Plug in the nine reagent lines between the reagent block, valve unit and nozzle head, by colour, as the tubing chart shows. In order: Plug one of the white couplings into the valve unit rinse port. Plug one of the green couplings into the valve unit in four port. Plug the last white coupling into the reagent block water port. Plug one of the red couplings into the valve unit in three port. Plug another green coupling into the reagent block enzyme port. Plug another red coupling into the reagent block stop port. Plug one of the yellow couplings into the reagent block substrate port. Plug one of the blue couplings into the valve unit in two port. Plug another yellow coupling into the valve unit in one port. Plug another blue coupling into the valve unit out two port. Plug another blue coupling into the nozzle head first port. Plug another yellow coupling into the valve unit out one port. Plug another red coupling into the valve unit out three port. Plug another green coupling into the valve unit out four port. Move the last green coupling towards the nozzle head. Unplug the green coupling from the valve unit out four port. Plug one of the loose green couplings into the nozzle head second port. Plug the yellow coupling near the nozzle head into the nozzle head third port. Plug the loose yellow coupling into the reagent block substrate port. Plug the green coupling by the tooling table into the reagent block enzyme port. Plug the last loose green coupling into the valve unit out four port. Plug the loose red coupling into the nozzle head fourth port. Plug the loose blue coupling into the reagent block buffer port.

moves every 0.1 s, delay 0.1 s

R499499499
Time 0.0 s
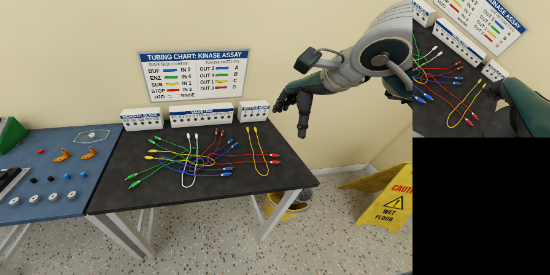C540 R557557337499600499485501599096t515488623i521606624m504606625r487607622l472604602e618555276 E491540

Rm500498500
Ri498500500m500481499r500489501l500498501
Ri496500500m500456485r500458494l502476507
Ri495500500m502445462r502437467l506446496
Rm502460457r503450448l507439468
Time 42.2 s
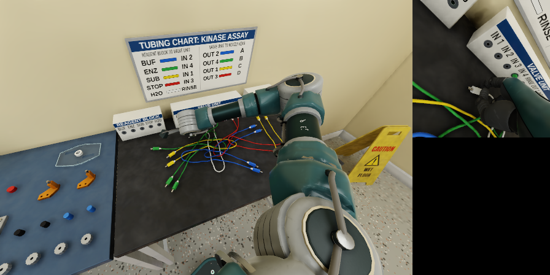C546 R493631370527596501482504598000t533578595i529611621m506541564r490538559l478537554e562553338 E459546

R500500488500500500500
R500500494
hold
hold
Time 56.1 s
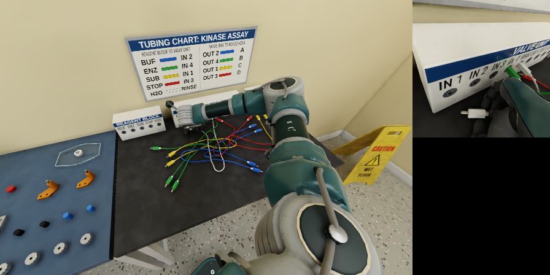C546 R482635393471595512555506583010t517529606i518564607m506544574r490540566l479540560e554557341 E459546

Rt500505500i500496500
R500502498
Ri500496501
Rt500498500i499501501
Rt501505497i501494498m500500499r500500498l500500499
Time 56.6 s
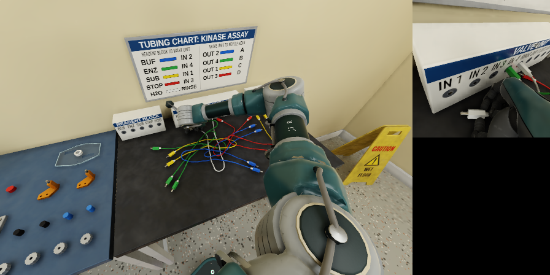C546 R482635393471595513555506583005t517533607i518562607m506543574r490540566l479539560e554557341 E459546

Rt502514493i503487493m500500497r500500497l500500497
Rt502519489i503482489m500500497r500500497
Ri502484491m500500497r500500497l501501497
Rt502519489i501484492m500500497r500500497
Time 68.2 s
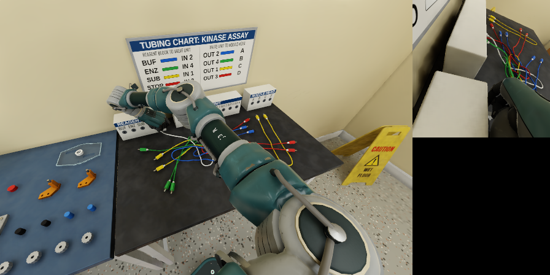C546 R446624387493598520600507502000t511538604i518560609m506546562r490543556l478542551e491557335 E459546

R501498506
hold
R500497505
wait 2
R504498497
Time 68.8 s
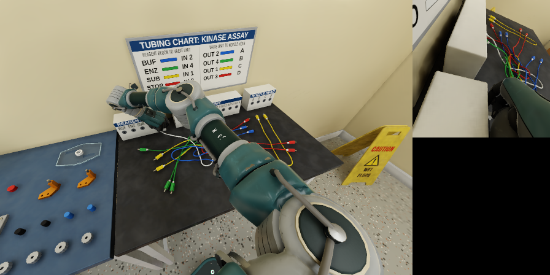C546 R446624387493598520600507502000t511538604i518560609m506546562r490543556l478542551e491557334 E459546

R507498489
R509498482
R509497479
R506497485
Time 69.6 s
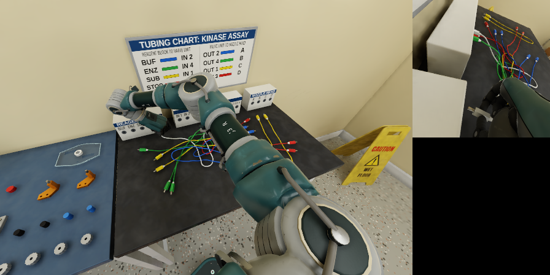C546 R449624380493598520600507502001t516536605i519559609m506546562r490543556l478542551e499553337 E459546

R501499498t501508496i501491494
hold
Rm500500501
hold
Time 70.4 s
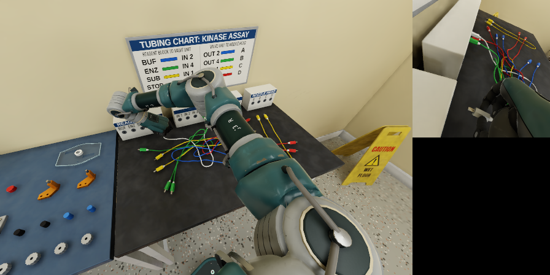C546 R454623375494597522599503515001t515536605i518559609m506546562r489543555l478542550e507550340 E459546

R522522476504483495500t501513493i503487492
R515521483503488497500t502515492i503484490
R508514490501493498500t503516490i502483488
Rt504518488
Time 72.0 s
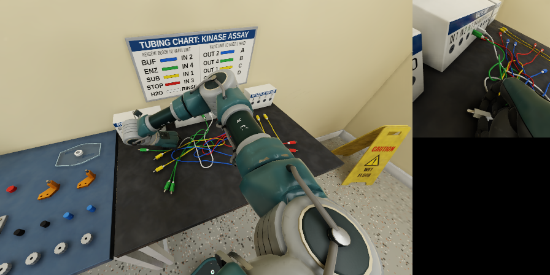C546 R461635368495597525594496534001t514536605i518559608m506546563r489543555l478542551e512553342 E459546

Rt505515492i503484491
Rt505517490i504482489
Rt505519489i504481487
Rt505520488i503480486
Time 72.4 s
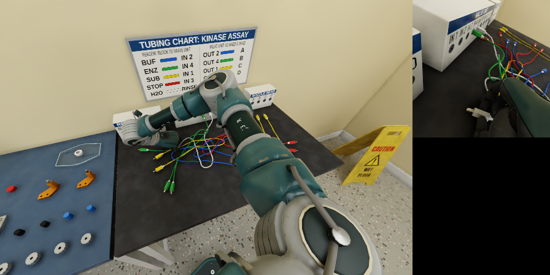C546 R461635368495597525594496534001t515536605i518559608m506546563r489543555l478542551e512553342 E459546

hold
hold
hold
hold
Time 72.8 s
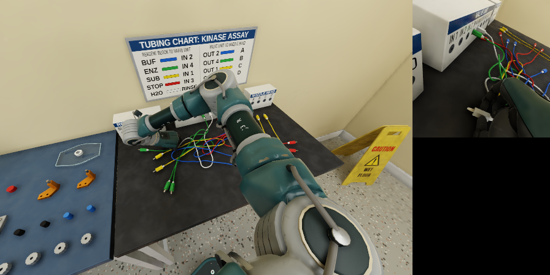C546 R461635368495597525594496534001t516536605i519559608m506546563r489543555l478542551e512553342 E459546

hold
hold
hold
hold
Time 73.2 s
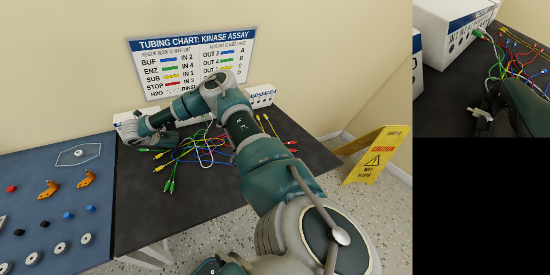C546 R461635368495597525594496534001t516536605i519559608m506546563r489543555l478542551e512553342 E459546

hold
hold
hold
hold
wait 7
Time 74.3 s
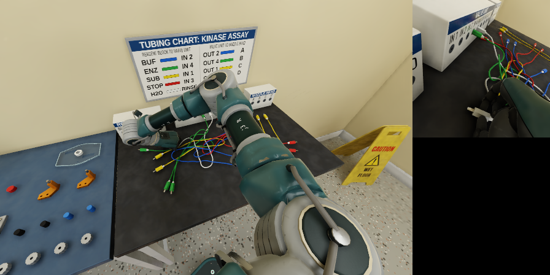C546 R461635368495597525594496534001t516536605i519559608m506546563r489543555l478542551e512553342 E459546

hold
R500499499
hold
hold
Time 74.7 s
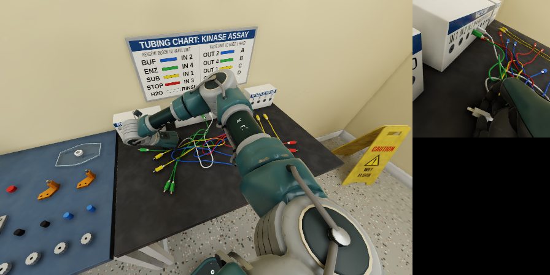C546 R462635368495597525594496534001t516536605i519559608m506546563r489543555l478542551e512553342 E459546

hold
Ri504480487m500499500
R500500499t503513493i502486491m500499503r501498502l501499502
R500501499t502502499i500498497m500498507r500499504l502497504
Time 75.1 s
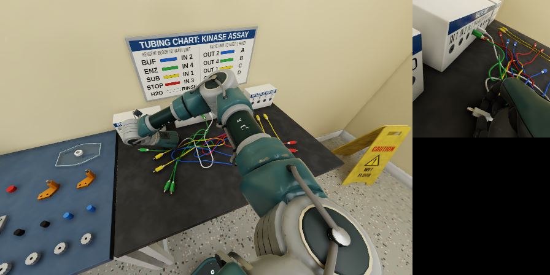C546 R462635368495597525594496534001t516536605i519559608m506545563r489543556l478542551e512553342 E459546

Rt501494502i498505499m500499507r500498509l501499505
Rt501492503i496506500m500500506r500499505l500499504
Rt502492503i498506501m500500505
Rt501497500r500500502l500500502
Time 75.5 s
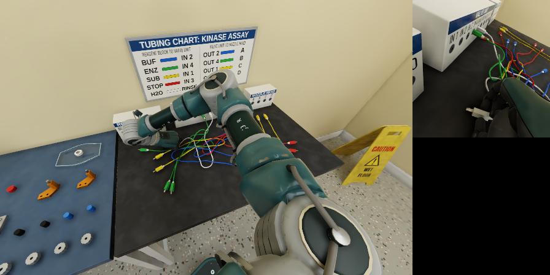C546 R462635368495597525594496534008t517531607i518564608m506544571r490541563l478540556e512553342 E459546

Ri500501500
Rt500499499i500499500m500500501r500500502l501500502
Rr500500502
Rr500499501
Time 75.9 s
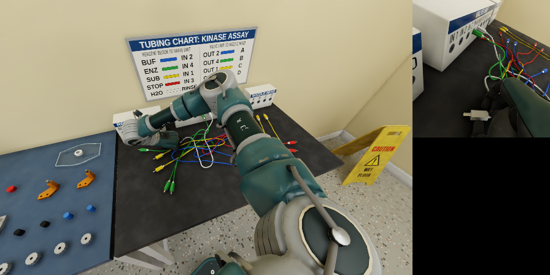C546 R462635368495597525594496534011t518529606i517565608m506543574r490541565l479540558e512553341 E459546

R500499498t499501500l500499501
R500497498
R500492499
R500485498
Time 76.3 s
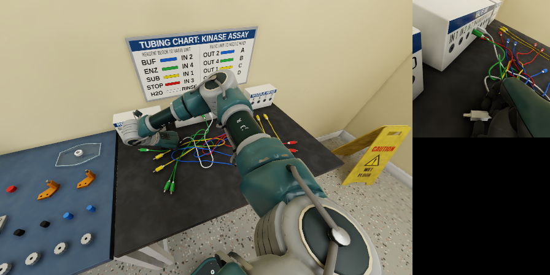C546 R462635368495597525594496534010t517529606i517565608m506543574r490540566l478539559e513553342 E459546

R502476496501499501500
R505471491501497502500
R511475479500492505500
R516485470500488507500
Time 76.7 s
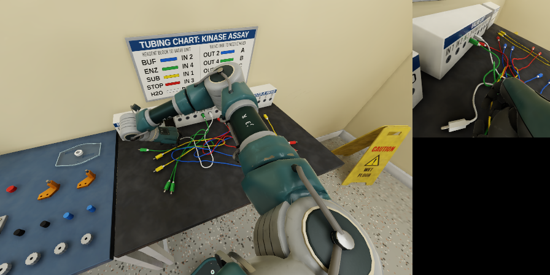C546 R463625365491596526593498538010t517529606i517565608m506543574r490540566l478539560e520546342 E459546

R515497473500489507500
R509506481500492505500
R503507490
hold
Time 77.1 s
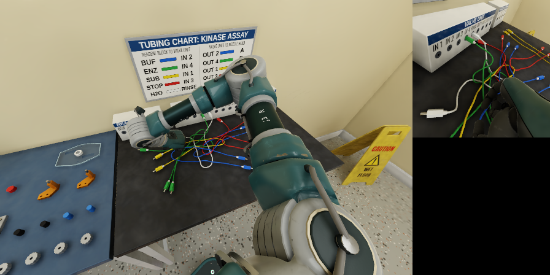C546 R467624356479595524586506551010t517529606i517565608m506543574r490540566l478539560e528546343 E459546

hold
hold
hold
R492502510500491500500
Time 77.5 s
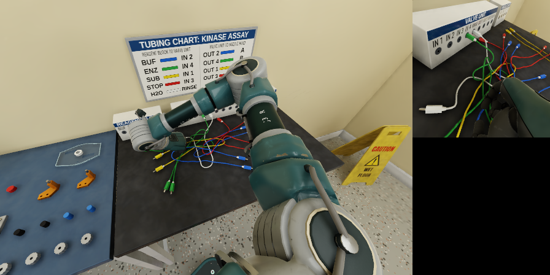C546 R468625356480595523586506550010t517529606i517565608m506543574r490540566l478539560e528546343 E459546

R484505521500481501500
R478508529500474501500
R476510531501471500500
R481515524501477500500
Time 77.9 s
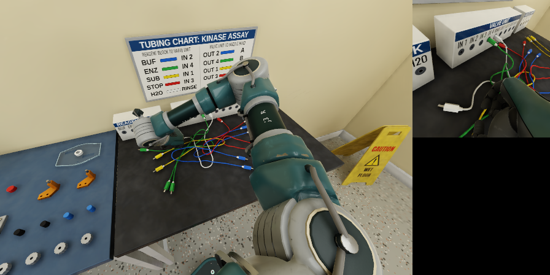C546 R460627365473595516568507573010t517529606i517565608m506543574r490540566l478539560e530547343 E459546

R489519514500487500500e499508501
R495518505500494501500e495506500
R498513500e496504500
R500507498e498504500
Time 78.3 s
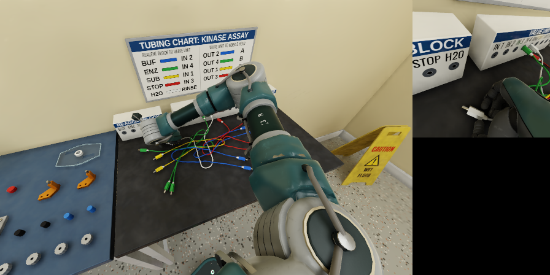C546 R456634371471595511554507584010t517529606i518565608m506543574r490540566l478539560e529549343 E459546

Re499502500
hold
hold
Rt500502500i500498501
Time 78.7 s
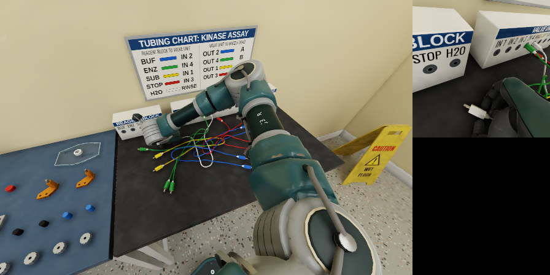C546 R456634371470595512554507584009t517529606i518564607m506543574r490540566l478539560e528548344 E459546

Rt500505500i500496501
R500503498
Ri500496501
Rt500502500i500496501
Rt501501498i501497499
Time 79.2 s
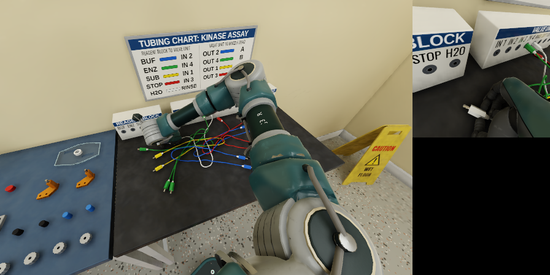C546 R456634371470595512554507584003t517533607i518560607m506543574r490540566l478539560e528548344 E459546

Rt502510494i502491495m500500497r500501498l501501498
Rt502517489i503485490r500500497
Rt502518490i503485491m500500497r500500497l501501497
Rt503519490i503483491m500500497r500500497
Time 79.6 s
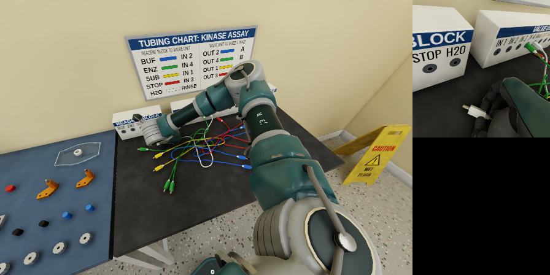C546 R456635371470595512554507584000t518535604i519558606m506543571r490540564l479540558e528548344 E459546

Rm500500497r500500497l500500498
Rm500500497r500500497l500500498
R501502498t502518489i504482489m500500497r500500497l500500498
hold
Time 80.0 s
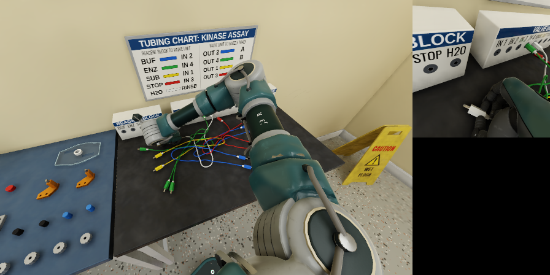C546 R455634371470595512554507584000t518536605i519558606m507544568r490540560l479540555e528548344 E459546

Rm500500497r500501497l500501498
hold
hold
Rm500501498r500501499l500501498
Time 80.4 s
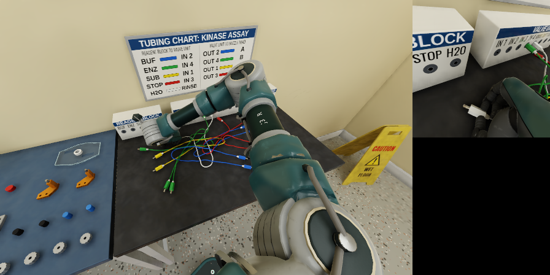C546 R456634371470595512554507584000t518536605i519558606m507544565r490541557l478541553e528548344 E459546

hold
hold
Rr499501499
hold
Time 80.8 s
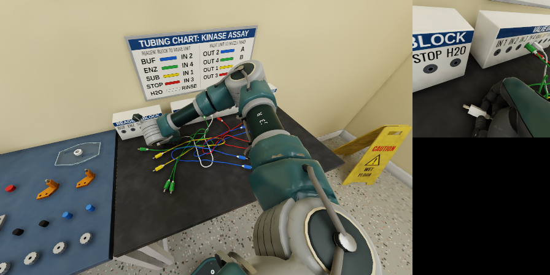C546 R456634371470595512554507584000t518536605i519557606m507545563r490542557l478542551e528548344 E459546

R501498498
R501491498
R500482498501504500500t502516491i503484490r500501499
R499475497501510502500t502512494i503488493m500501499
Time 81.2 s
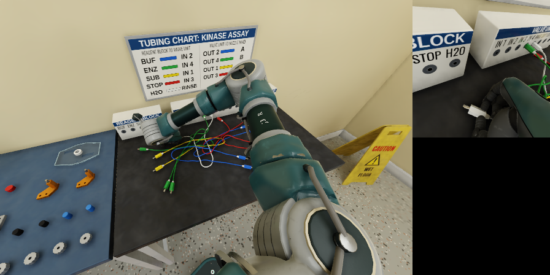C546 R456632371470595512555507583000t518536605i519557607m507545563r489542556l478542551e529547343 E459546

R496474495503519504500t501507497i501492496m500501498r500501499l500501499
R495479493505531505500m500501499
R493486493506538505500t501509496i502491496
R492490496507538504500t502511494i502490494m500500501l501499501
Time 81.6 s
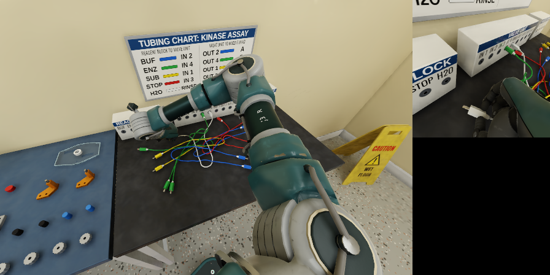C546 R454623369471592527579507560002t517535606i519557607m507546561r490543555l478543550e520546343 E459546

R492497504506529503500t502514493i502488493r500500501
R492506515503514501500t503515491i503486491
R493510521501504500500t503514492
R494509519t503509495i497491494m500500499r500501499l500501499
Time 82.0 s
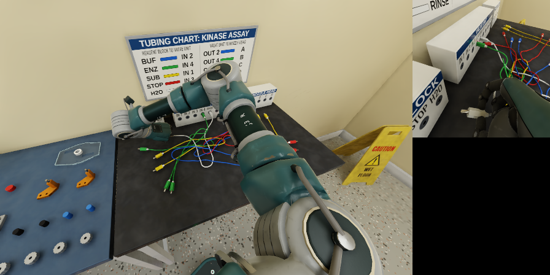C546 R452623374480589541595507531001t516536605i521557607m507546562r490543556l478542551e511549341 E459546

R495505513i501491495
R496502507t502508497i501493497r500500499
R498500503i501493496m500500501l500499501
hold
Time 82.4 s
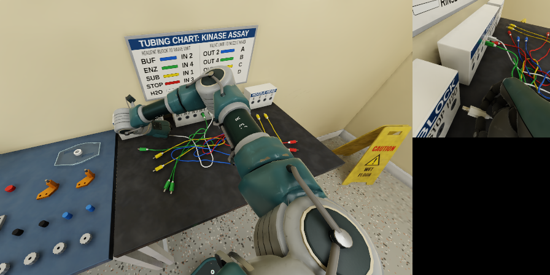C546 R450625379480589541595507531002t517535606i519557607m507546561r490544555l478543550e509551341 E459546

Rt502508496
hold
hold
hold
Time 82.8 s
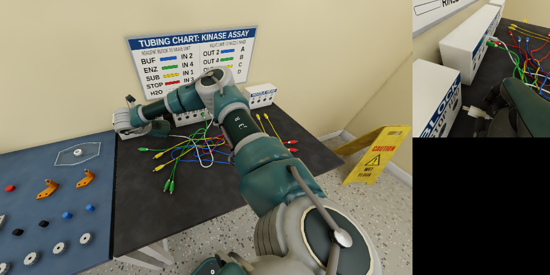C546 R450625380480589541595507531002t517535606i519557607m506546562r490543555l478542551e509551341 E459546

R498499501495503499500
R496498504491505497500
R496497505491505497500
R497497504493504498500
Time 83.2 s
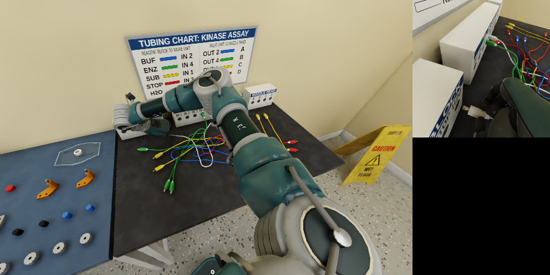C546 R449625381484592534596507526002t517535606i519557607m506546562r490543555l478542551e506552340 E459546

R499498503495502499500
R499499501
R498497500
R498495499
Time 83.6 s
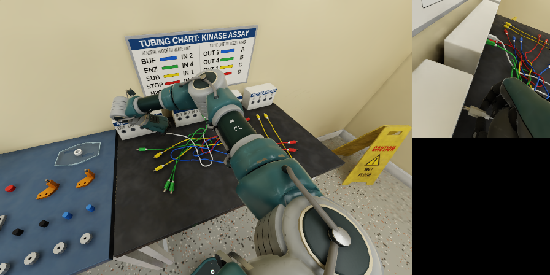C546 R448624382486595529597507523002t517535606i519557607m507546562r490543555l478542551e504552339 E459546

Rt503509496i502492496
R499498500t503511494i502490494r500500501
R499500501t503513493i503488493
R500502501t503515492i503486492
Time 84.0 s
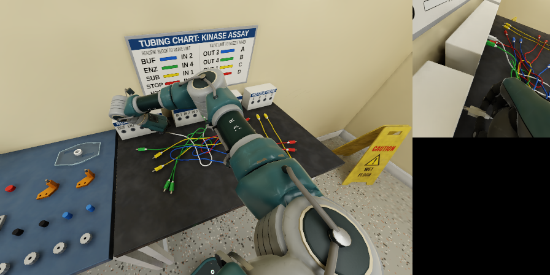C546 R448623382486595529597507523002t518535606i518558607m507546562r490543556l478542551e504552339 E459546

Rt503517491i504484490
Rt503519489i504483488
Ri504483489
Rt504519489i504481488
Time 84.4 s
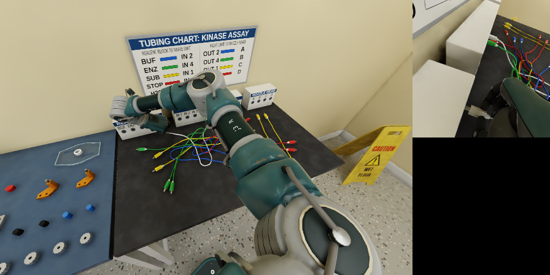C546 R448624383486595529597507523001t517536605i519557607m507546562r490543556l478542551e504552339 E459546

R500499500
hold
R499499501
R498499502498501499500
R498498504497502499500
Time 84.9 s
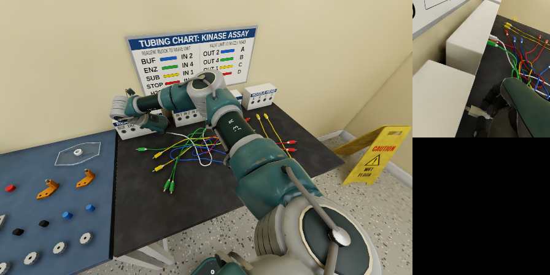C546 R448624383486595529597507523001t517536605i519557607m507546562r490543556l478542551e503553339 E459546

R497498506498503499500
R496499507499504500500
R496499508500504500500
R496499510500503500500
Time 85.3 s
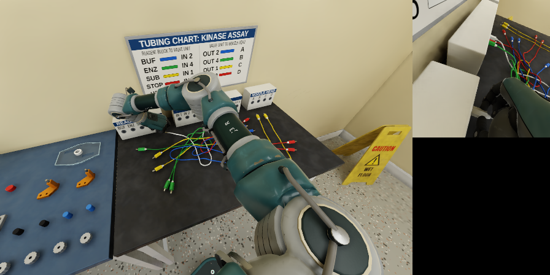C546 R447624385488596526598507518000t516536605i519557607m507546562r490543556l478542551e499554338 E459546

R496499511500503500500
R496499508
R496499506
hold
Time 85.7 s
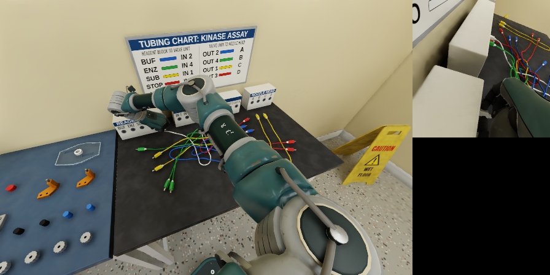C546 R446624387490596526599507515000t514537604i519558607m507546562r490543556l478542551e497555338 E459546

hold
R495500505
hold
hold
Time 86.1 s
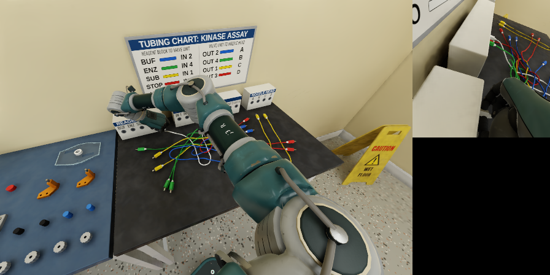C546 R446624387490596526599507515000t514537604i519558607m507546562r490543556l478542551e497555338 E459546

R497500502t505514493i503485492
R498499499t502505498i501494498
R498499499t500499500i500499500
R498500499500500500500i500500499
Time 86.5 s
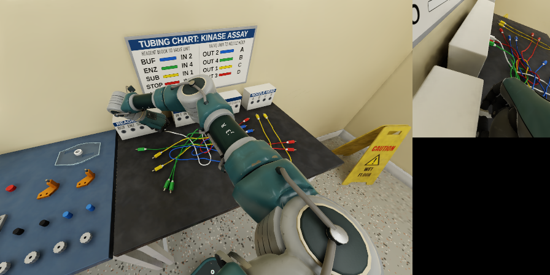C546 R446624386489596527599507515000t513537604i518559608m507546562r490543556l478542551e498554337 E459546

Rt500498500i500500499
Rt500497500i500500499
Rt500495501i500502499
R500497497t500497500
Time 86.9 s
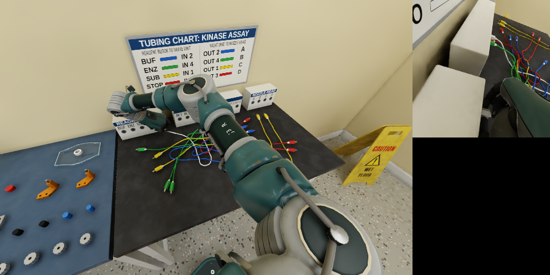C546 R446624386489596527599507515005t513534604i518562607m507546562r490543556l478542551e498554337 E459546

R501491494i500501500
R504484491
R511476487500499500500
R520471487500498500500m500500501r500499501l500500501e527476507
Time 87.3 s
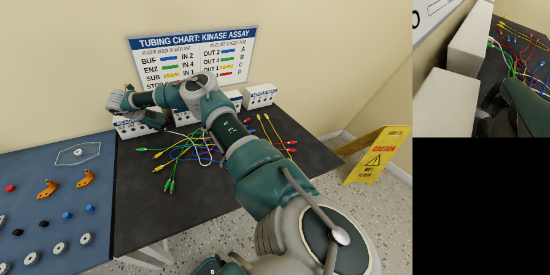C546 R447620383489596527599507515008t513532604i518564607m507546562r490543556l478542551e503550338 E459546

R537468497501496500500t502499501m500499505r500498503l501498503e543473509
R550469507501493500500t503498501i500501500m500499506r500499503l501497503e557477509
R560474513500491500500t504498502m500500506r500499506l501499503e565485507
R562481514500490499500m500500506r500499505l501500502
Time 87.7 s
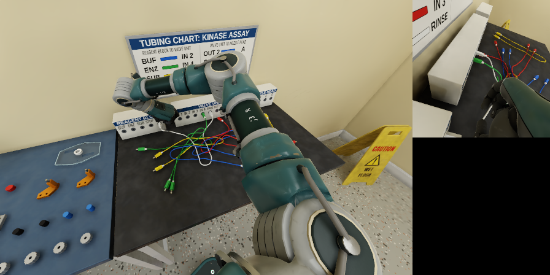C546 R464607384486595527597507523009t515531605i518564607m506545568r490542559l478539554e526540342 E459546

R563490514500490499500m500499505r500500504l501500502
R564497514501491500500r500500502l500500502
R564505515501491500500m500499502r500500502
R563512514501491500500l500500502
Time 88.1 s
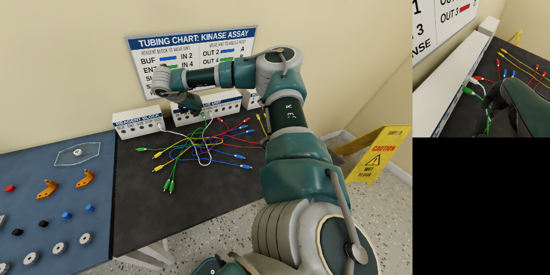C546 R491603390482595525593507537009t517530606i518565607m507544573r490541564l478539557e554541339 E459546

R560520513501491500500
R557526513501491500500r500499501l500500502
R551529512501492499500
R545530509501493500500
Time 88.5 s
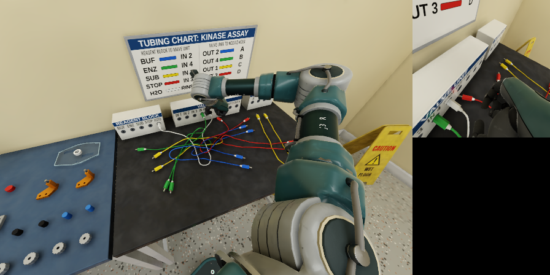C546 R516613397479595523587507549009t517530606i518565607m507543574r490540566l478539559e575549331 E459546

R534525506501495500500l501500501
R524518504501497500500
R511509502500498500500
R504503500
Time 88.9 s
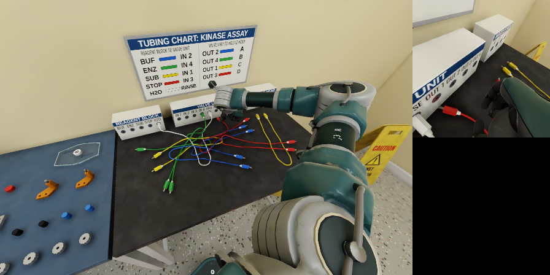C546 R529623400478595522583507555009t517530606i518565607m507543574r490540566l479539560e582553326 E459546

R500499499
hold
R498499500
R492503506500497500500
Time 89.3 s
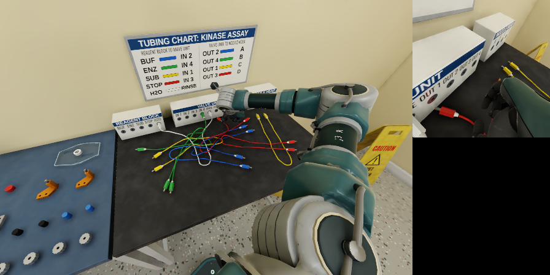C546 R529623400477595522583507556009t517530606i518565607m507543574r490540566l479539560e582553327 E459546

R486507513500494500500
R481511519500491500500
R479514520501490500500
R486516513
